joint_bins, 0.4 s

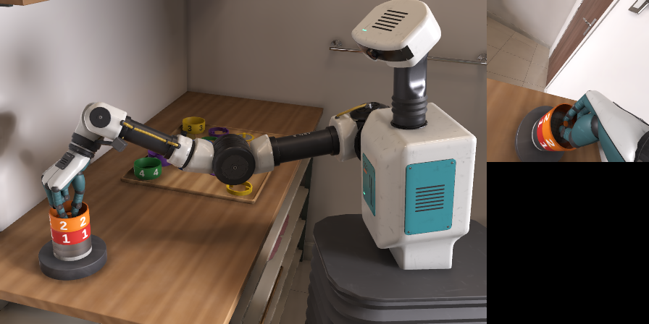R joints 81 -5 43 22 -86 -37, 741 -107 928, 1 1 -100, 71 71 1, 1, tips 16 34 124, 16 56 126, 7 45 63, -10 43 56, -22 42 51. Torso joints 227. Base. Camera 451 944 1543, -8 -90 -42, -100 7 4

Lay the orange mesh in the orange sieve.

127 128 128 128 128 128 0 127 116 132 126 140 132 128 128 128 128 128 128 128 128 128 128 128 128 128
